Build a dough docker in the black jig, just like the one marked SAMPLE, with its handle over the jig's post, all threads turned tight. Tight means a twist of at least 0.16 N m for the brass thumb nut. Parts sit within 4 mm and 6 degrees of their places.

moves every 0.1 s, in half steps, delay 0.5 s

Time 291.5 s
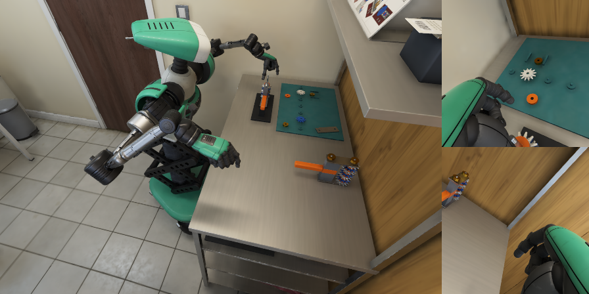C546 R501641365530595491591469472039t515510625i516584626m507544574r490540566l479539559e396653372 L569658546518595474418500443059t515506624i515408626m506457575r490460566l478461559e490641609

L561530415496474495500t499500500i499500500m500499500r500499500
L560532413496476495500t500498500i500502500
L558536414497476495500t500498500i500498500r500500501
L555550420497478495500e560502395
L547566433497482495500m500501500
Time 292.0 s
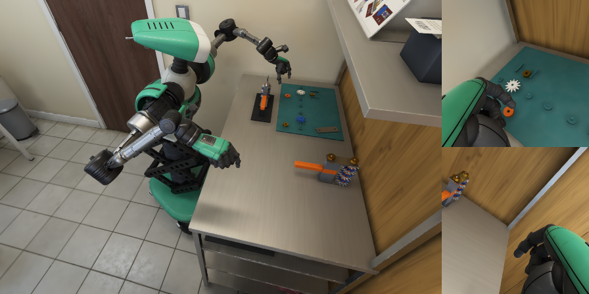C546 R501642365530595491591469472039t515510625i516584626m507544574r490540566l479539559e396653372 L585658524527593475432500427046t515496625i515413626m506457574r490460566l478461559e510613592

L535584454496486497500
L523588473498492496500
L509578491499496498500
L502554499e513528494
L499528503
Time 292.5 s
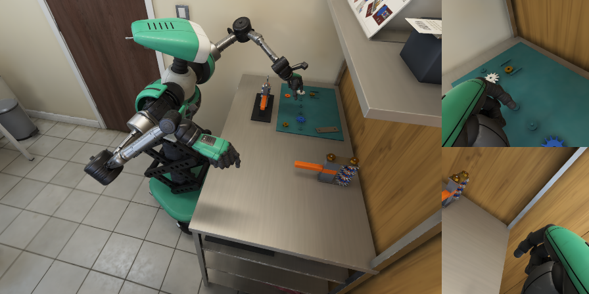C546 R501642365530595491591469472039t515510625i516584626m507544574r490540566l479539559e396653372 L599670503535591479448500414045t515495625i515412626m506456575r490460566l479461559e527609564

L499510503
hold
hold
hold
hold
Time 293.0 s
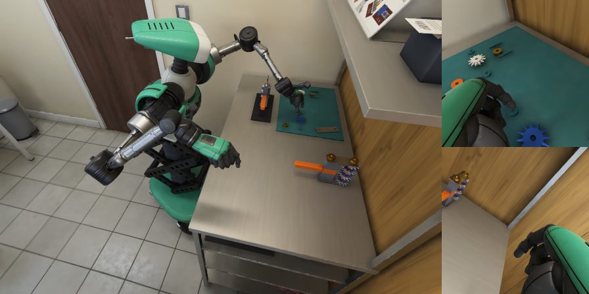C546 R501641365530595491591469472039t515510625i516584626m507544574r490540566l479539559e396653373 L602687499537591480452500412045t515495625i515412626m506457574r490460566l479461559e532616557

hold
L501498502
hold
L500498500
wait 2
L507516497e508520498
L515534490e514544493
L517544489e517552489
L516536492e511544495
L505538497e508538498
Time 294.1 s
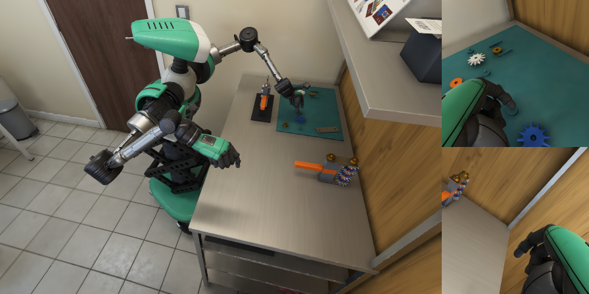C546 R501642365530595491591469472039t515510625i516584626m507544574r490540566l479539559e396653373 L603687500537591480451500413045t515495625i515412626m506457574r490460566l479461559e532616557

L502528499e504526500
L500518500
hold
hold
Li500502500
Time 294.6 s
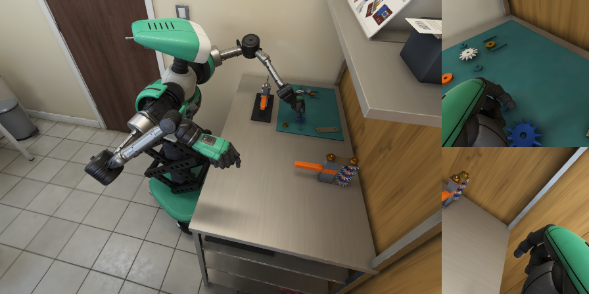C546 R501642365530595491591469472039t515510625i516584626m507544574r490540566l479539559e396653372 L606695497536591480451500413045t515495625i515412626m506457574r490460566l479461559e535627556

L500500500t500497500i500504500
Li500504500
Li500504500
Lt500498500i500504500
Lt500498500i500505500
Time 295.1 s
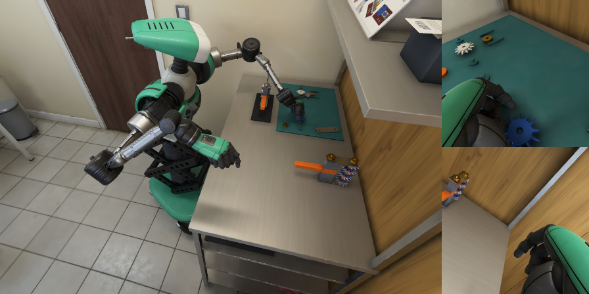C546 R501642365530595491591469472039t515510625i516584626m507544574r490540566l479539559e396653372 L606698497537591479451500413045t515495625i515412626m506457574r490460566l479461559e536629556

Lt500497500i500505500
Li500505500
Lt500497500i500505500
Lt500497500i500505500
Lt500496500i500506500
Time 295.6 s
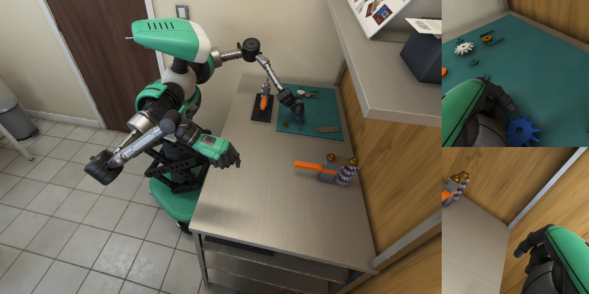C546 R501642365530595491591469472039t515510625i516584626m507544574r490540566l479539559e396653372 L606699497537591479451500413038t515491625i515419626m506457574r490460566l479461559e536629556

Lt500501500i500506500
Lt500498499i500503499r500500499
Lt500493499i501506498m500500498r500500498l500500499
Lt500491499i501507498m500500497r500500497l501500497
Lt501491500i501508499m500500497r500500497
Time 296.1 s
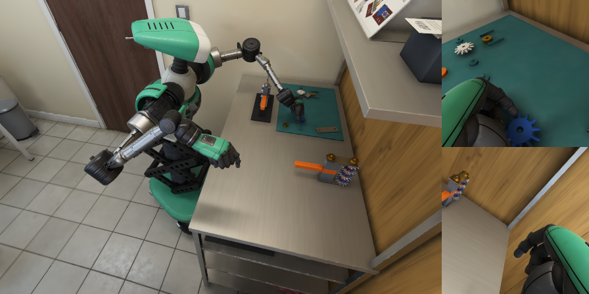C546 R501642365530595491591469472039t515510625i516584626m507544574r490540566l479539559e396653372 L606699497537591479451500413031t515488625i515426626m506457574r490460566l479461559e536629556

Lm500500497r500500497l501499497
Lt501492499i501508499m500500497r500500497
Lt500491499m500500497r500500497l500500498
Li500509499m500500497r500500497l500500498
hold
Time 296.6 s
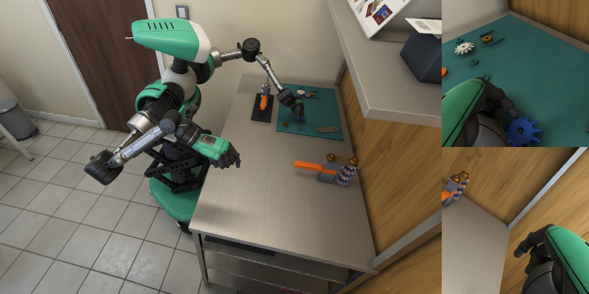C546 R501642365530595491591469472039t515510625i516584626m507544574r490540566l479539559e396653372 L606699497537591479451500413028t515486624i515430625m506457572r490460564l479461557e536629556

Li501509498m500500497r500499498l500499498
L500502500t500490499i501510498r500499498
Lt500492500i501507499m500499498l500499499
Lt500494500i501506499m500499500r499499500l500500501
Lt500493500i501507499m500499501
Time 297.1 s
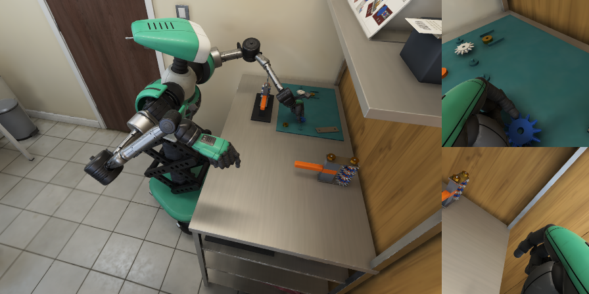C546 R501642365530595491591469472039t515510625i516584626m507544574r490540566l479539559e396653372 L606698497537591479451500413027t515485624i515430626m506457567r490460559l479460553e536629556

Lt500492499i501508498r500499501
L500504500t500493499i501506499m500500502r500500501
L500506500t500496500i500500499m500500502r500500503l501501502
Lt500499500i500492500m500501506r500500504l501501504
Lt500501500i500490500m500501507r500501503l500501503
Lt499496500i500503500r500501505l500501504
Lt499498500i500505500
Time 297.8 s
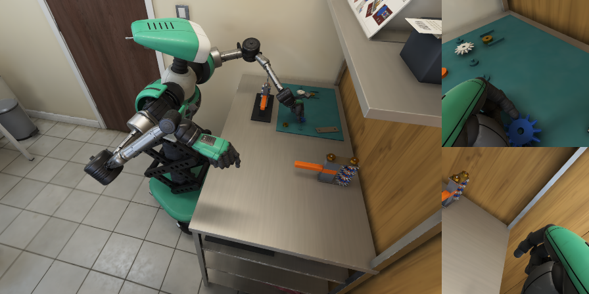C546 R501642365530595491591469472039t515510625i516584626m507544574r490540566l479539559e396653372 L606698497537591479451500413027t515486625i515430625m506456566r490458559l478460553e536629556

Li500505500
Li500505500
Li500505500
Li500505500
Li500505500
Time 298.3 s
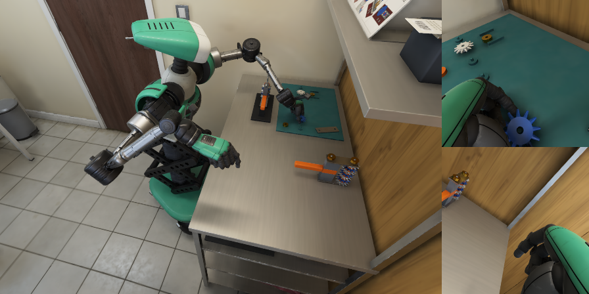C546 R501642365530595491591469472039t515510625i516584626m507544574r490540566l479539559e396653372 L606699497537591479451500413028t515485625i515427625m507457574r490460565l478461559e536629555

Li500505500
Li500506500
Li500506500
Li500506500
Li501506500
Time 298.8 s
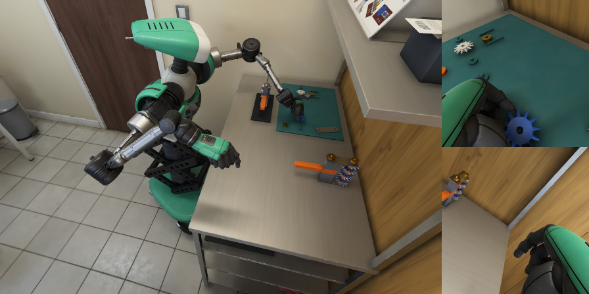C546 R501642365530595491591469472039t515510625i516584626m507544574r490540566l479539559e396653372 L606699497537591479451500413025t515485625i515433626m507457574r490460566l478461559e536629555

Lt500495499i500503499
Lt501492499i501504498m500500499r500500498l500499499
Lm500500497r500500497l501499498
Lt501492500i501505499r500500497l501500497
L500500500t500493499i500505499m500500497r500500497l501500497
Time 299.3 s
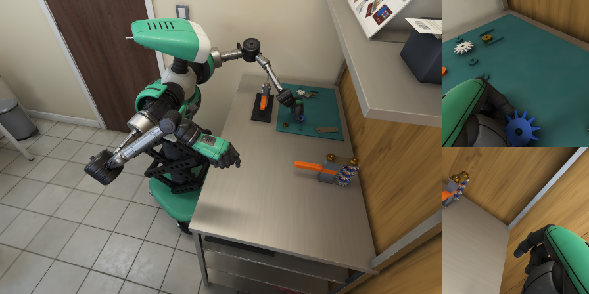C546 R501642365530595491591469472039t515510625i516584626m507544574r490540566l479539559e396653372 L606699497537591480451500413021t515485625i516441626m507457574r490460566l478461559e536629555

Lt500492499i500506498m500500497
Li501506498m500500497r500499498l500499498
hold
Lt500495499i500498500m499500500r500499500l500500501
Lt500498500i499488501m500500502r500500502l500501502
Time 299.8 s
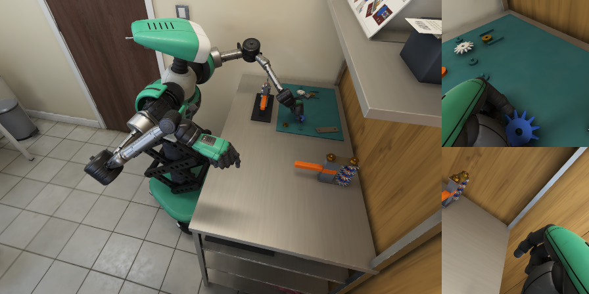C546 R501642365530595491591469472039t515510625i516584626m507544574r490540566l479539559e396653372 L606699497537591479451500413017t515482625i516443625m507457571r490460563l479461556e536629555

Lt500501500i498481501r500501505l500501504
Li498480501m500500502l500500504
Lm500500502r500500502l500500502
Li500496500m500500502r500500501l500500501
Lm500500502
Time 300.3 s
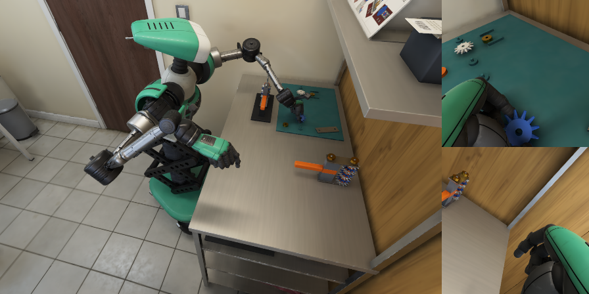C546 R501642365530595491591469472039t515510625i516584626m507544574r490540566l479539559e396653372 L606699497537591479451500413016t515481624i516443624m506457569r490459562l479460556e536629555

L500498500t500499500m500500503
L500486500i500501500
L498472501t500502500i500498500
L494458505t500508500i500492500
L486452509t500512500i500488500
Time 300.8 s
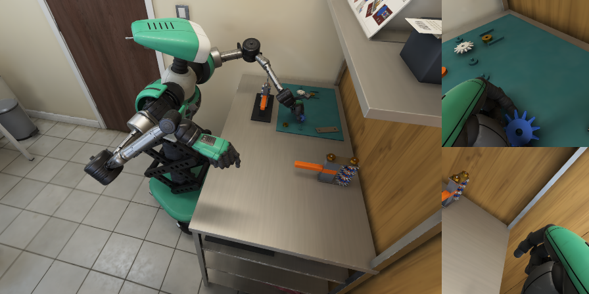C546 R501642365530595491591469472039t515510625i516584626m507544574r490540566l479539559e396653372 L606699497537591479451500413028t515483624i515424626m506457572r490460566l478461559e536629555

L483454511
L485464510e493492521
L492480506e495496513
Le499498503
L500500500
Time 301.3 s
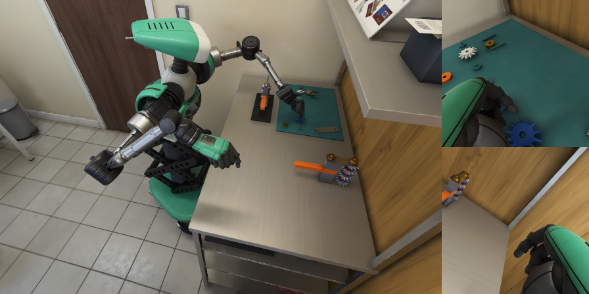C546 R501642365530595491591469472039t515510625i516584626m507544574r490540566l479539559e396653372 L605692498537591479451500413038t515489624i515417626m506457574r490460566l478461559e535626558

hold
hold
L499496498
hold
L501496497
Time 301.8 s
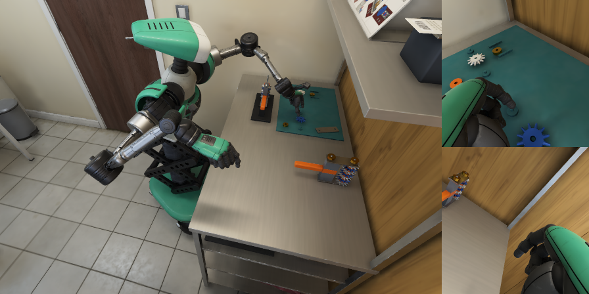C546 R501642365530595491591469472039t515510625i516584626m507544574r490540566l479539559e396653372 L603687499537591480451500413045t515495624i515412626m506457574r490460566l478461559e534624561

hold
hold
hold
L502504499500508500500
L504510498499514498500
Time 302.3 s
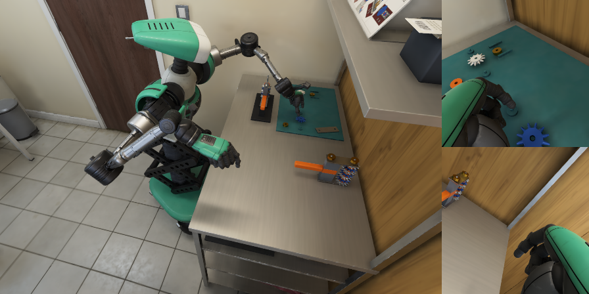C546 R501642365530595491591469472039t515510625i516584626m507544574r490540566l479539559e396653372 L603686499537591480451500413045t515495624i515412626m506457574r490460566l478461559e534624560

L508518498499522498500
L510522497500530500500
L511524495500532500500
L511524495499532498500e493494517
L509524496499524498500
L505522497500516500500
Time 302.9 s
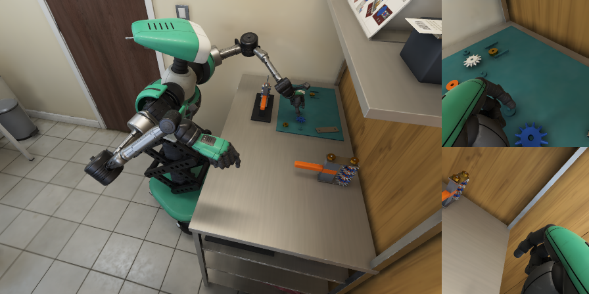C546 R501642365530595491591469472039t515510625i516584626m507544574r490540566l479539559e396653372 L603688499536591477446500416045t515495624i515412626m506457574r490460566l478461559e533624562

L502528499500508500500
L503526501500504500500
L501516502
hold
hold
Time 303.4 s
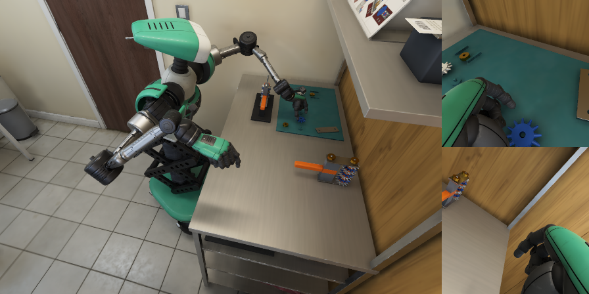C546 R501642365530595491591469472039t515510625i516584626m507544574r490540566l479539559e396653372 L606694497529591469426500432045t515495624i515412626m506457574r490460566l478461559e532625566

hold
L499502498500502500500
L497502499t500497500i500502500
L498502501500502500500t500494500i500504500
Li500504500
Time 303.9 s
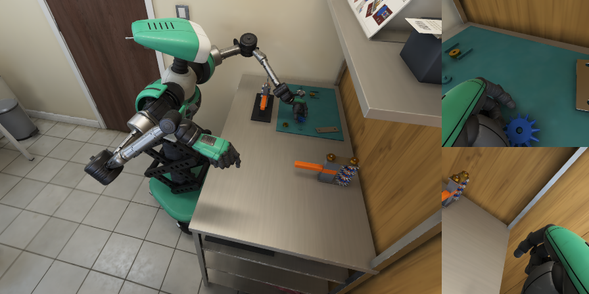C546 R501642365530595491591469472039t515510625i516584626m507544574r490540566l479539559e396653372 L606699497528591468424500435045t515495624i515412626m506457574r490460566l478461559e532626566

Lt500496500i500504500
Lt500496500i500504500
Li500504500
Lt500497500i500505500
Lt500497500i500505500
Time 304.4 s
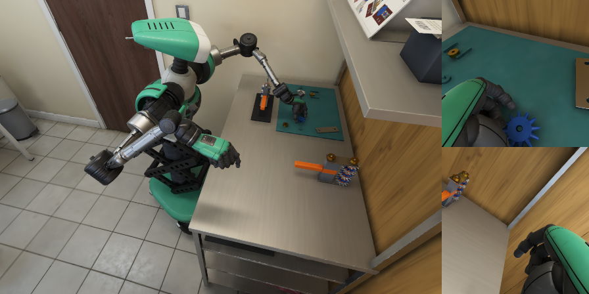C546 R501642365530595491591469472039t515510625i516584626m507544574r490540566l479539559e396653372 L606699497527591468423500436039t515490624i515415626m506457574r490460566l478461559e532627566

Lt500496500i500505500
Li500506500
Lt500499500i500502500
Lt501495499i501505499m500500499r500500499l501500499
Lt500492499i501508499m500500497r500500497l501500497
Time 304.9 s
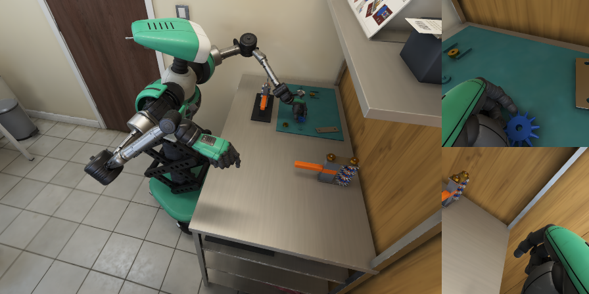C546 R501642365530595491591469472039t515510625i516584626m507544574r490540566l479539559e396653372 L606699497527591468423500436031t515486624i515422626m506457574r490460566l478461559e532627566

Lt501493499i501507499
Lt500492499i500508499m500500497r500500497l501500497
Lt500491499m500500497r500500497l500500498
Li501508499m500500497r500500497l500500498
L498496501m500500497r500500497l500500498
L496488502
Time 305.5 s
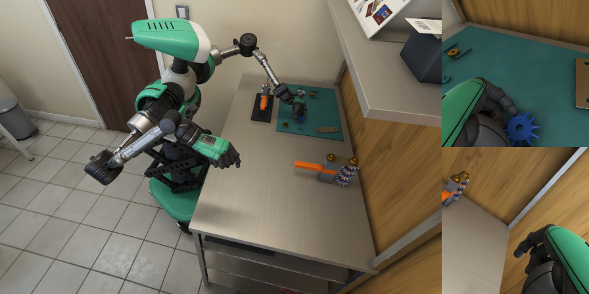C546 R501642365530595491591469472039t515510625i516584626m507544574r490540566l479539559e396653372 L606699497527591468423500436028t515484624i515426625m506457572r490460564l479461557e532627566

L495474507i501509499m500500497r500499498l500499498
L486460522500504500500
L475452541500510500500e470468552
L466446559499520498500t501491499m500499498r499499499l500499499e449470578
L459442571499530498500
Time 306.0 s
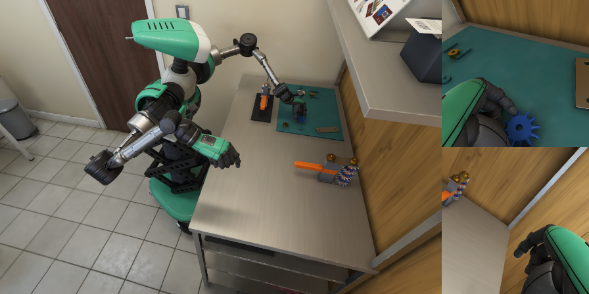C546 R501642365530595491591469472039t515510625i516584626m507544574r490540566l479539559e396653372 L605698497527591468423500436027t515484624i515426625m507456568r491460559l479461554e532626566

L454446575500536500500
L456442575500538500500r500499499l500499499
L456444575500538500500
L456442575500538500500
L456442575500538500500
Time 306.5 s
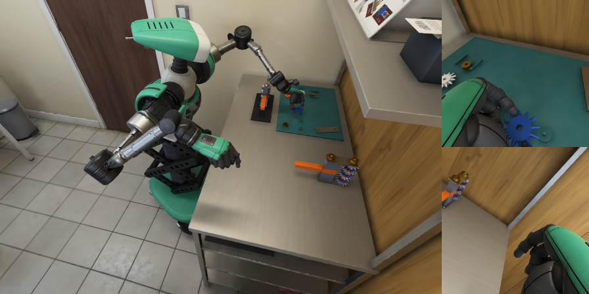C546 R501642365530595492591469472039t515510625i516584626m507544574r490540566l479539559e396653372 L598686509523591465416501446027t515484624i515427626m507456564r490459558l478459552e522621583

L456444575500536500500
L457444576500536500500
L455444577501538502500
L455444577501538502500
L457446576502538499500
